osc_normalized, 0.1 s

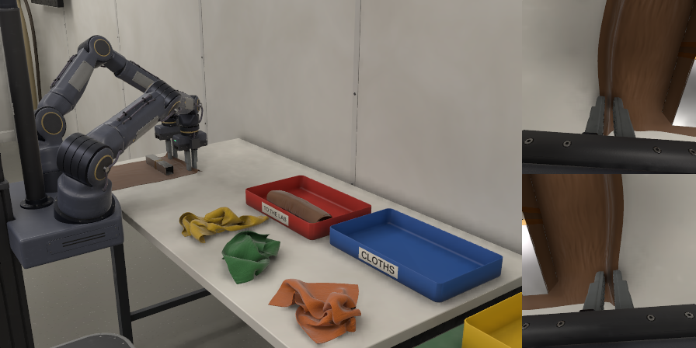R 548 180 814, 0 0 -100, 100 1 0, 11. L 552 344 814, 0 0 -100, -100 -1 0, 11. Base. Camera -380 -1702 1504, 51 79 -33, 84 -55 -2

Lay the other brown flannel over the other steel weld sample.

[-0.007, 0.000, -0.001, 0.000, 0.000, 0.000, 0.87, -0.008, 0.000, 0.000, -0.003, -0.004, 0.002, 0.87, 0.000, 0.000, 0.000]
